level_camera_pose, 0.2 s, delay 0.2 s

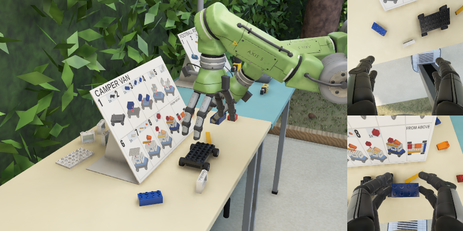R 140 498 1164, -50 82 28, 49 0 87, 58, tips 18 -37 147, 18 37 147, -18 37 147, -18 -37 147. L 94 410 885, 0 100 0, 67 0 74, 126, tips 18 74 147, 18 -74 147, -18 -74 147, -18 74 147. Base. Camera 629, 0 40 92, 100 0 0
R535624541450582528549500587058t500500500i500500500m500500500r500500500 L524603471500600500567500574126t500500500i500500500m500500500r500500500 B500500500

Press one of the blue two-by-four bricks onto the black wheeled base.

Rm500486498r500514497 B505515495
